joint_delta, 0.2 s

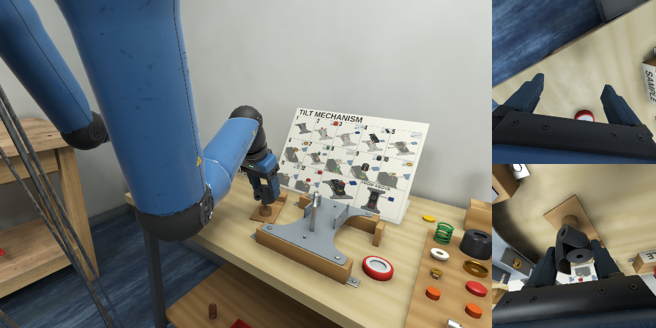R joints -21 6 100 -10 -84 24, 534 -81 83, 41 -3 -91, 7 100 0, 55. L joints 10 17 92 0 -102 -137, 551 301 97, 12 2 -99, 79 -60 8, 94. Torso joints 727. Base. Camera -44 -455 407, 74 58 -34, 62 -78 2

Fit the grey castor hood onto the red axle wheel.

R475527500534473423490 L500500499500500500500 B500500500
